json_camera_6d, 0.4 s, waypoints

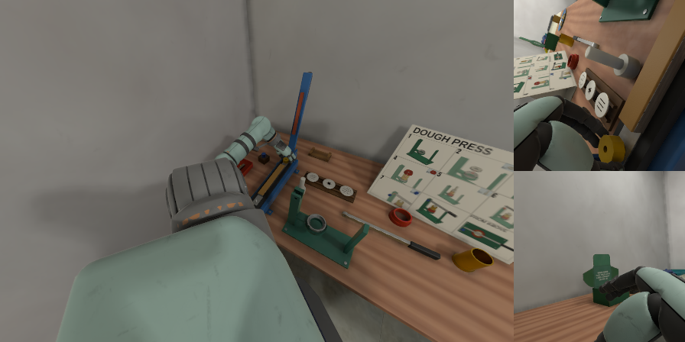R 531 469 137, 41 -30 86, 86 -20 -47, 81, tips 13 -10 103, 18 89 104, 3 90 105. L 137 -55 796, 27 40 87, -80 -41 44, 28, tips 13 -19 105, 18 -60 105, 4 -59 105. Base. Head 68 46. Camera 644, -7 -67 -74
{"right": {"position": [0.531, 0.469, 0.137], "rotation": [-0.317, -0.933, -0.170, 0.857, -0.204, -0.473], "gripper": 0.081, "thumb": [0.013, -0.010, 0.103], "index": [0.018, 0.089, 0.104], "middle": [0.003, 0.090, 0.105]}, "left": {"position": [0.137, -0.055, 0.796], "rotation": [-0.533, 0.819, -0.213, -0.801, -0.408, 0.438], "gripper": 0.028, "thumb": [0.013, -0.019, 0.105], "index": [0.018, -0.060, 0.105], "middle": [0.004, -0.059, 0.105]}, "base": [0.000, 0.000, 0.000], "head": [1.194, 0.808]}

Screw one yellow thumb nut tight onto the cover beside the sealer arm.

{"right": {"position": [0.532, 0.469, 0.138], "rotation": [-0.316, -0.933, -0.170, 0.857, -0.204, -0.473], "gripper": 0.081, "thumb": [0.013, -0.010, 0.103], "index": [0.018, 0.089, 0.104], "middle": [0.003, 0.090, 0.105]}, "left": {"position": [0.121, -0.059, 0.800], "rotation": [-0.534, 0.818, -0.213, -0.801, -0.409, 0.437], "gripper": 0.027, "thumb": [0.013, -0.019, 0.105], "index": [0.017, -0.060, 0.105], "middle": [0.004, -0.059, 0.105]}, "base": [0.000, 0.000, 0.000], "head": [1.192, 0.808]}
